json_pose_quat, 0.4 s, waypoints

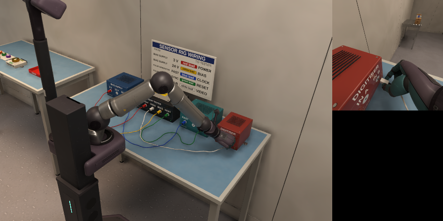R 576 -453 59, 57 7 -82, 11 -99 -1, 2, tips 16 35 124, 16 59 125, 6 45 63, -10 43 56, -22 42 51. Base. Camera -702 -936 1077, 69 49 -53, 60 -80 3
{"arm": {"position": [0.576, -0.453, 0.059], "rotation": [0.020, -0.953, -0.053, -0.299], "gripper": 0.002, "thumb": [0.016, 0.035, 0.124], "index": [0.016, 0.059, 0.125], "middle": [0.006, 0.045, 0.063], "ring": [-0.010, 0.043, 0.056], "little": [-0.022, 0.042, 0.051]}, "base": [0.000, 0.000, 0.000]}

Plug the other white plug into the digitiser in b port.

{"arm": {"position": [0.580, -0.451, 0.059], "gripper": 0.001, "thumb": [0.017, 0.050, 0.119], "index": [0.018, 0.045, 0.120], "middle": [0.006, 0.044, 0.064], "ring": [-0.010, 0.041, 0.057], "little": [-0.021, 0.041, 0.052]}, "base": [0.000, 0.000, 0.001]}
